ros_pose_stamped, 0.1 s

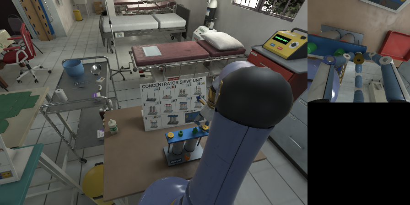R 374 -208 198, -1 0 -100, -29 -96 0, 24, tips 0 -21 146, 17 10 146, -17 10 145. Base. Camera 21 132 761, 71 -16 -69, -23 -97 0
pose: {position: {x: 0.3739, y: -0.2080, z: 0.1983}, orientation: {x: 0.989, y: -0.148, z: -0.003, w: 0.002}}
gripper: {position: 0.0242}
thumb: {thumb_x: 0.0000, thumb_y: -0.0206, thumb_z: 0.1456}
index: {index_x: 0.0170, index_y: 0.0104, index_z: 0.1459}
middle: {middle_x: -0.0172, middle_y: 0.0095, middle_z: 0.1455}
base: {forward: 0.0000, left: 0.0000, turn_left: 0.000}

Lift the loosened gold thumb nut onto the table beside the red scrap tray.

pose: {position: {x: 0.3730, y: -0.2077, z: 0.1991}, orientation: {x: 0.993, y: 0.118, z: -0.002, w: -0.002}}
gripper: {position: 0.0092}
thumb: {thumb_x: 0.0000, thumb_y: -0.0114, thumb_z: 0.1418}
index: {index_x: 0.0041, index_y: 0.0016, index_z: 0.1390}
middle: {middle_x: -0.0052, middle_y: 0.0034, middle_z: 0.1395}
base: {forward: 0.0002, left: 0.0000, turn_left: 0.000}
